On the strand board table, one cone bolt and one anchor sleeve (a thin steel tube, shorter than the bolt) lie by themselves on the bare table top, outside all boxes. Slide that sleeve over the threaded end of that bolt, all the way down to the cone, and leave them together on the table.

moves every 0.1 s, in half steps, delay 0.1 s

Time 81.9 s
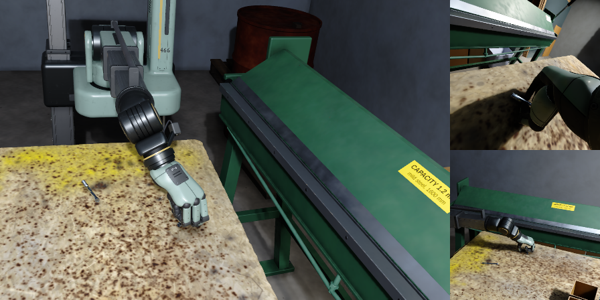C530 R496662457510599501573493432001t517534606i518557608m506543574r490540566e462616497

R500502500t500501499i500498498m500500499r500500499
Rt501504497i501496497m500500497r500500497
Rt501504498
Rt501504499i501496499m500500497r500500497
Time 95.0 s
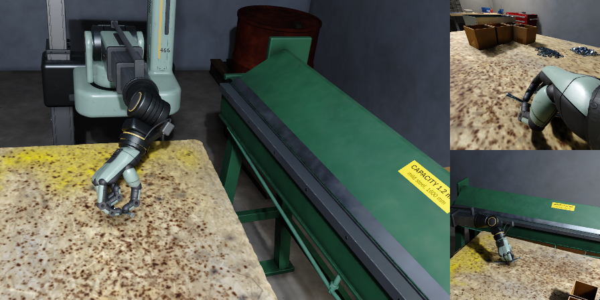C530 R462658454525587458419496442000t518537606i519553608m507544563r490543556e463619518

R499508496526500522500
R502508498528500524500
R502508500526500522500
R500504500521500517500
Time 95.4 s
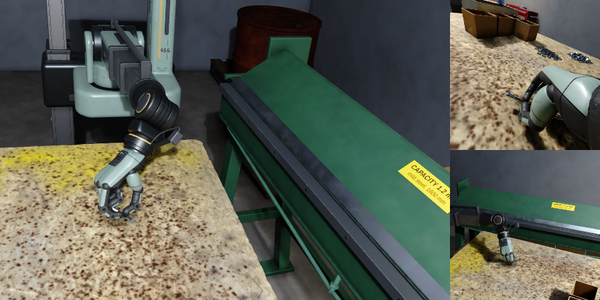C530 R462659454513595472419494441000t518537606i519553608m507544563r490543556e467617512

R496502501514500512500
R496500503509500507500
R494500503
R495498505504500501500
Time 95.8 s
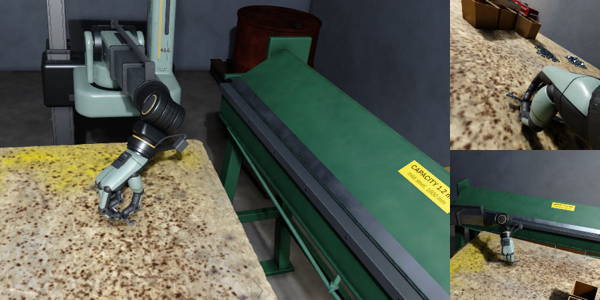C530 R462660455507598480420494441000t518537606i519553608m507544563r490543556e470616508

R495498505502500502500
R495500505502500502500
R495502507
R493504507
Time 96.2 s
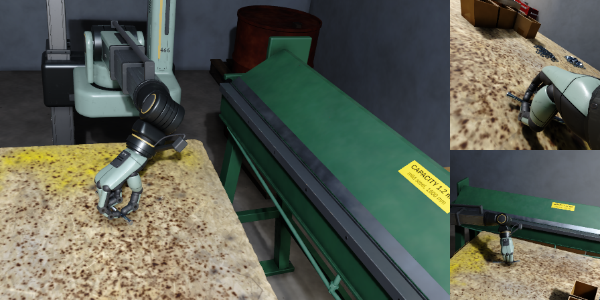C530 R461660456506598482420494441000t518537606i519553608m507544563r490543556e470616508

R491504509502500502500
R489504510
R488502512503500504500
R490502512
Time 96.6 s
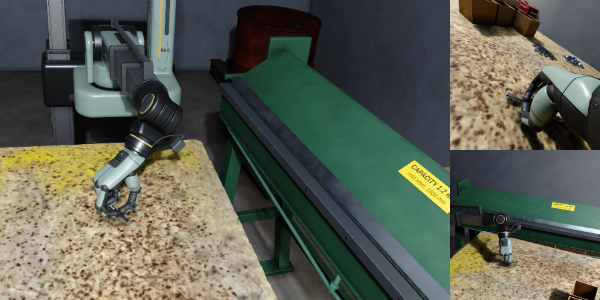C530 R459661458505598483420494441000t518537606i519553608m507544563r490543556e469616509

R493500507502500502500
hold
R498498500
hold
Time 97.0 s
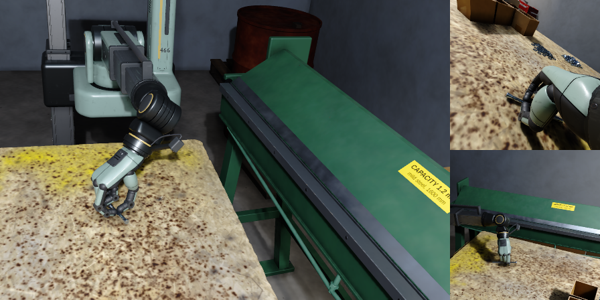C530 R458661459504599484420493441000t518537606i519553608m507544563r490543556e468616510

hold
R498500500t500502499i500497499m500501500
Rt501500500i500499500m500500501
R496500503t500499500i500501500m500499500
Rt500499500m500499500
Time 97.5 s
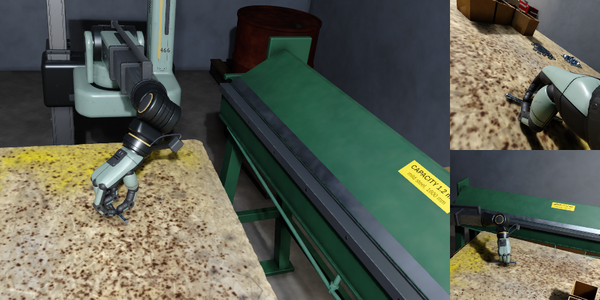C530 R458661459504599484420493441000t518536606i519553608m507544564r490543556e468616510

R498492500503498504500t500499500i500501500
R502482498507496505500t500498500i500502500
R505476493509494509500t500495500i500505500
R507474491509494509500i499507499m500500505r500498505
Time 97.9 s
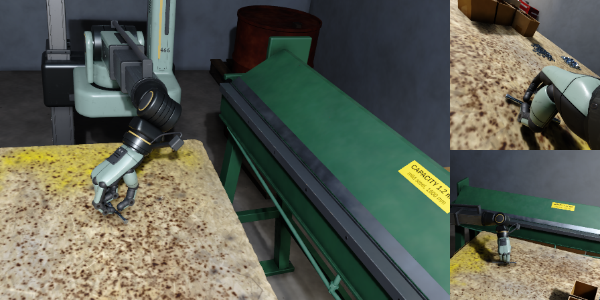C530 R458659459502599486421493439000t518534606i519555608m507543563r490543556e468615510

R505482493507494507500t500498500m500500506r500498506
Rt500501500i499503500m500500506r500498506
Rm500500506r500500505
Rr500500504
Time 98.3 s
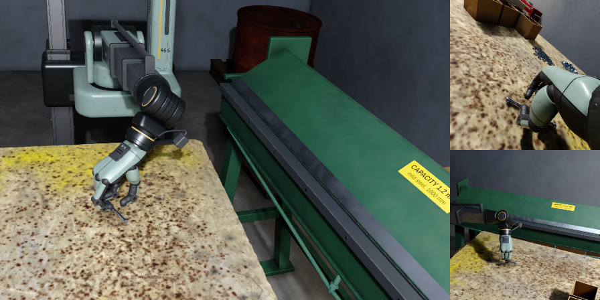C530 R459657459499600490423493437006t518532606i518562608m507543570r490540563e470612507

hold
R501500496t500501500i500498500m500501502
R508500487498502498500t500505500i501495500
R518500475495502497500
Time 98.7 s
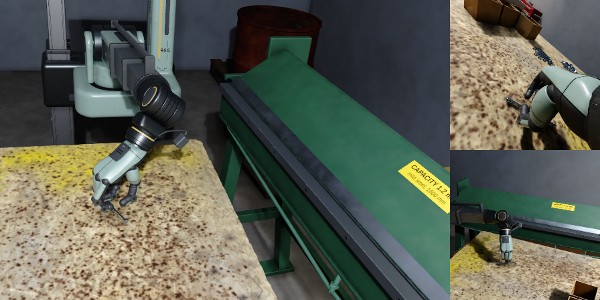C530 R459657458499600490423493437005t518533606i518561608m507544574r490540566e470612507

R530502463495502495500i501495500
R535506456493502493500i500495500
R534514458i500495500
R525520468495500495500t499502500i500496499
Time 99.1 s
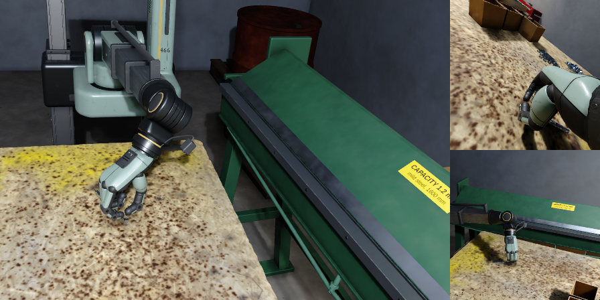C530 R464658452502599487422493438000t518537606i519554608m507544574r490540566e474613503

R510520484t500502500
R498516500498500498500t500504501i500499500
R490508512t500504500i500499500
R486504514t500502500i500499500
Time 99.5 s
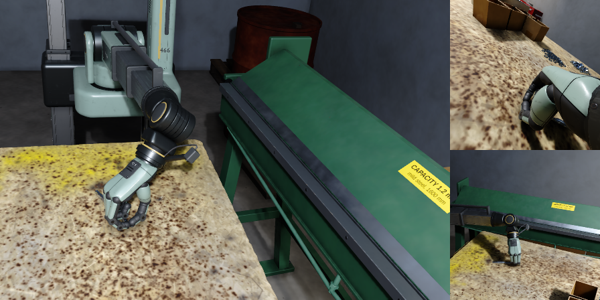C530 R466661449503599485422493438000t518540607i519552608m507544574r490540566e475616500

R482500517t501502498i501496498m500500499r500500499
R481500519m500500497r500500497
R481498523t500502498
R481498523m500500497r500500497
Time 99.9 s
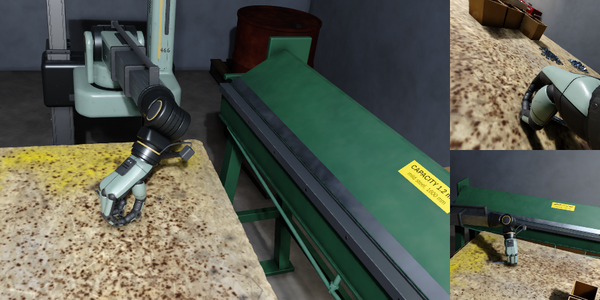C530 R463661452503599485422493438000t518540606i519551608m507544572r490540564e473616503

R481498523m500500497r500501498
R481498523m500500497r500501498
R481500523
R481500523t500502499i500498499
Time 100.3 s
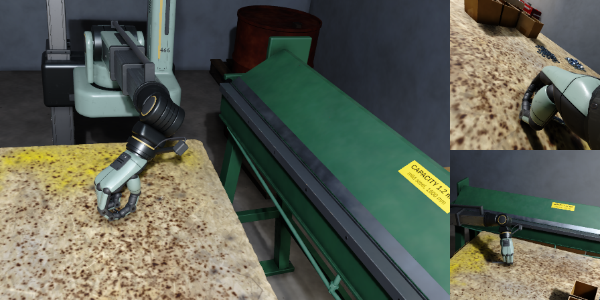C530 R460661457503599485422493438000t517540606i520551608m507544569r490541561e470616507

R479500522
R481498521
R482498517
R488498514
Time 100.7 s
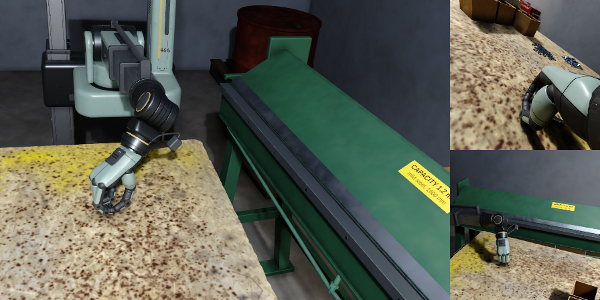C530 R457661461503599485422493438000t517540606i519551608m507544568r490541561e467617512

R493500507
Rt500501499
hold
Ri500499499
Ri501499499
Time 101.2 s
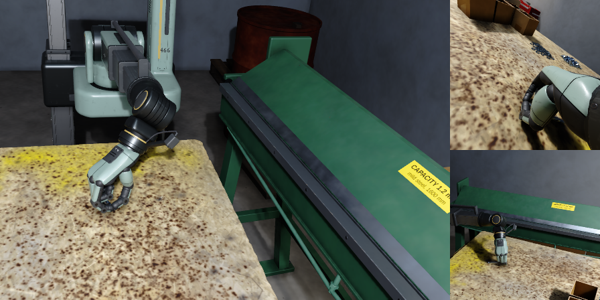C530 R456661462503599485422493438000t517539606i519551608m507544568r490541561e466617513

hold
R501492496t500496500i499505500m500500501r500500501
R503484493t499489501i498516501m499500504r500499503
R501472492t498481501i497523500m499500505r500499505
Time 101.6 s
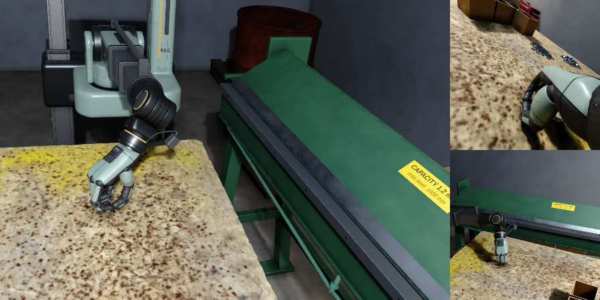C530 R456661462503599485422493438000t517537606i519554608m507544569r490541561e466616513

R495464493t499483501i497519500m500500502
R485454494m500500502
R475446496t500496499
R459438498i500500499
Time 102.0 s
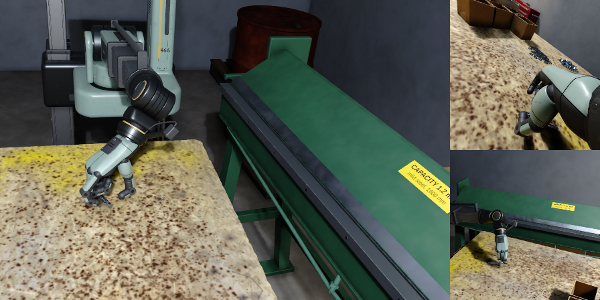C530 R454654461503599485422493438026t516519607i516576608m506544573r490540566e465611512

R447434500
R440438504i500499500
R442446503
R448458502
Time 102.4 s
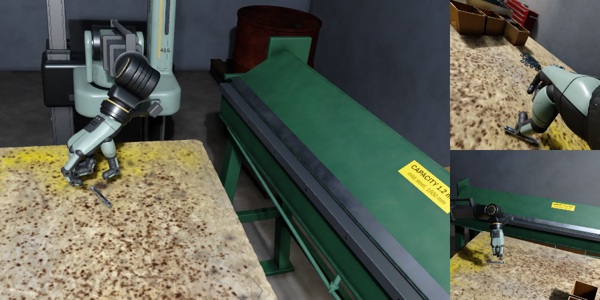C530 R445643461503599485422493438027t516518606i516575607m506544574r490540566e458602512

R456466501
R472480501
hold
hold
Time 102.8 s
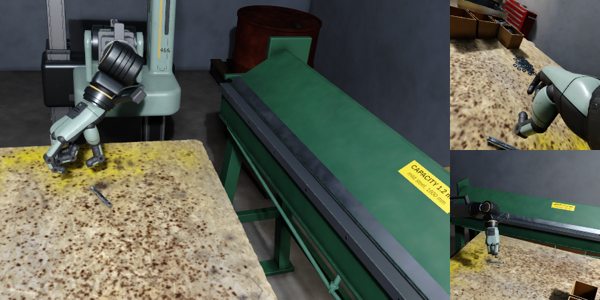C530 R438638461503599485422493438026t516518606i516575608m506544574r490540566e451597513

hold
hold
hold
R500498500
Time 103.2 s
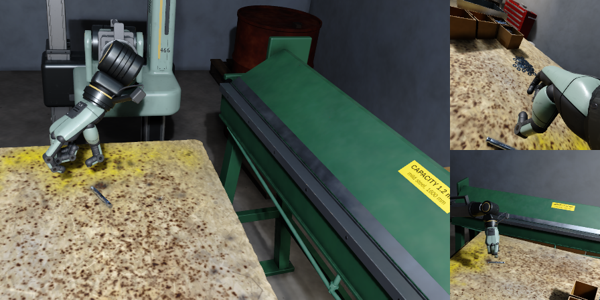C530 R438638461503599485422493438026t516518606i516575608m506544574r490540566e451596513

hold
hold
hold
hold
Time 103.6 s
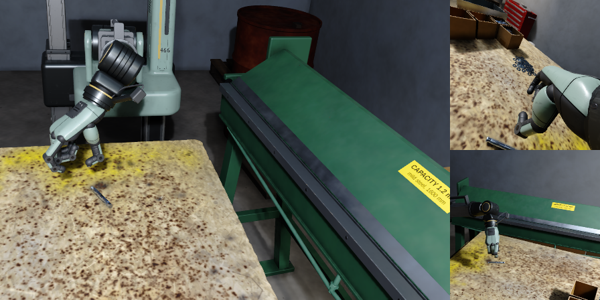C530 R438638461503599485422493438026t516518606i516575608m506544574r490540566e451596513

done
